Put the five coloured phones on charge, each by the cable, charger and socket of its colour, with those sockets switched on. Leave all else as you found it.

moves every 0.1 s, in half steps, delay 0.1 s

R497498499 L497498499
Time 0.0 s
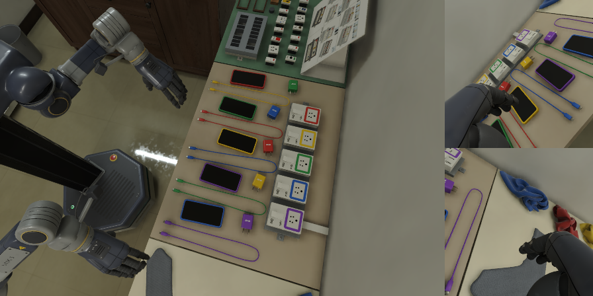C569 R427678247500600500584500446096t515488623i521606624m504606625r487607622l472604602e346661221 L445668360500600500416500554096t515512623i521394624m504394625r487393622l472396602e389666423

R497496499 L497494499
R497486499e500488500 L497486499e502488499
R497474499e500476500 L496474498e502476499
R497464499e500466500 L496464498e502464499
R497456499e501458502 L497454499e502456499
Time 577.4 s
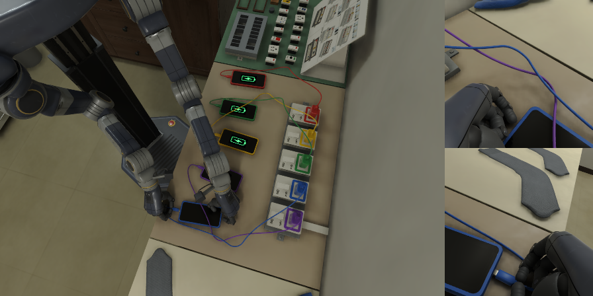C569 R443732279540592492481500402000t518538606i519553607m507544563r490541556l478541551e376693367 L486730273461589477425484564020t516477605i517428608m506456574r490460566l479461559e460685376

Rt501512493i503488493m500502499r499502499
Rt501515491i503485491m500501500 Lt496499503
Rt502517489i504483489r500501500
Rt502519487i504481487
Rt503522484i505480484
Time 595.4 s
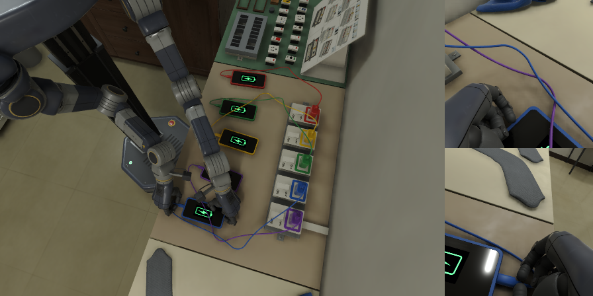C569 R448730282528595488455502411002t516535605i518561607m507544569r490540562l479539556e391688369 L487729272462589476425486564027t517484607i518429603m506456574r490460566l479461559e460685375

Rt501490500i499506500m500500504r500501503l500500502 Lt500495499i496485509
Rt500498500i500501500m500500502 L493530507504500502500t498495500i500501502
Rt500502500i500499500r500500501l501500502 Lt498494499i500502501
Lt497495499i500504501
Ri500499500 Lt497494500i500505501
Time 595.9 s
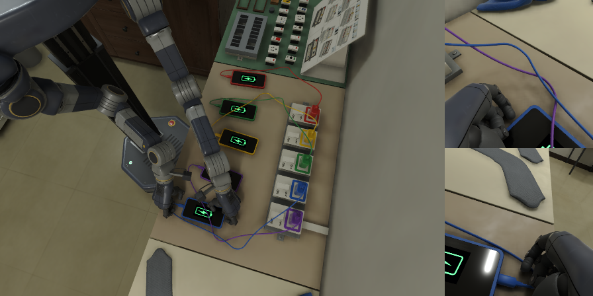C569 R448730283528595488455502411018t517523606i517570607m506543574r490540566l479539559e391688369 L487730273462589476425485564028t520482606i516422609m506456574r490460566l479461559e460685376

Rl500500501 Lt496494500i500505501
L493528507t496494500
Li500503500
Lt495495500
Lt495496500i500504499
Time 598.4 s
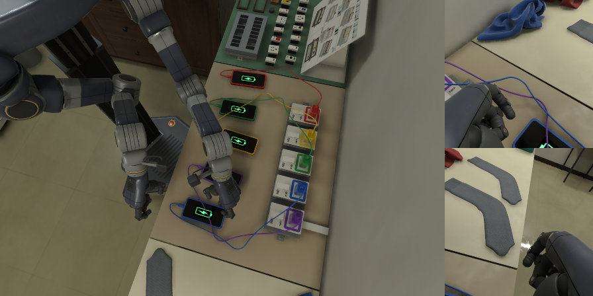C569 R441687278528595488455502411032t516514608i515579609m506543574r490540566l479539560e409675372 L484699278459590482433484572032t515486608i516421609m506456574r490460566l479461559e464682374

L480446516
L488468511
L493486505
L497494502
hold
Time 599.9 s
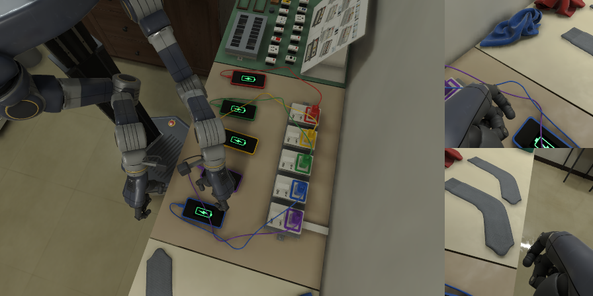C569 R441688278528595488455502411032t516514608i515579609m506543574r490540566l479539560e409675372 L481688281459589483433483572032t515486608i516421609m506456574r490460566l479461559e465680373

hold
hold
R498498501
hold
hold
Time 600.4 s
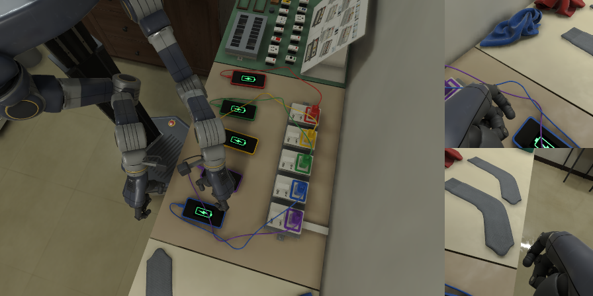C569 R441687278528595488455502411032t516514608i515579609m506543574r490540566l479539560e409675372 L481688281459589483433483572032t515486608i516421609m506456574r490460566l479461559e465681373

hold
hold
hold
hold
hold
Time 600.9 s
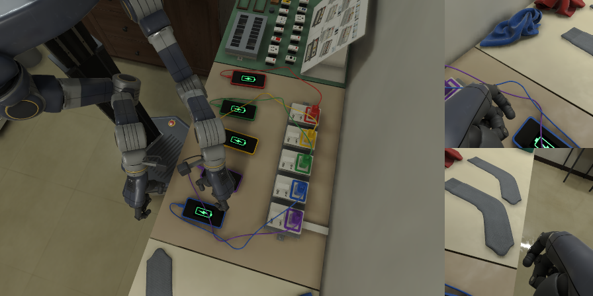C569 R441687278528595488455502411032t516514608i515579609m506543574r490540566l479539560e409675372 L481688281459589483433483572032t515486608i516421609m506456574r490460566l479461559e464681373

hold
hold
hold
hold
hold
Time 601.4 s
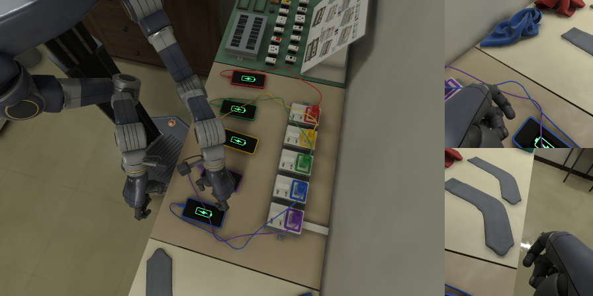C569 R441687278528595488455502411032t516514608i515579609m506543574r490540566l479539560e409675372 L481688281459589483433483572032t515486608i516421609m506456574r490460566l479461559e464681373

done
